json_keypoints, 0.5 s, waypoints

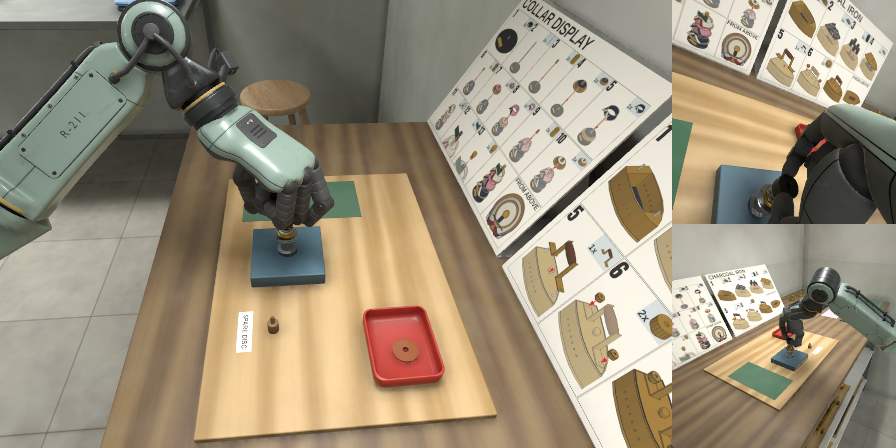R 770 122 82, 4 -3 -100, 75 -66 5, 9, tips 21 36 128, 25 74 130, 8 54 76, -13 52 68. Camera 685 -341 480, 24 72 -65, 96 -30 3
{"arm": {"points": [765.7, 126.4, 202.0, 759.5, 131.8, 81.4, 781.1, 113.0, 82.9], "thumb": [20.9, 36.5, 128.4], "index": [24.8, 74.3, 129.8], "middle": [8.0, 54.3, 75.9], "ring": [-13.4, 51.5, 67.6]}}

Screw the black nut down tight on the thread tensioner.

{"arm": {"points": [766.2, 127.3, 200.9, 763.3, 130.1, 80.5, 776.1, 114.8, 81.5], "thumb": [26.4, 47.7, 124.2], "index": [25.8, 65.1, 125.6], "middle": [8.0, 53.9, 75.8], "ring": [-13.4, 51.6, 67.6]}}
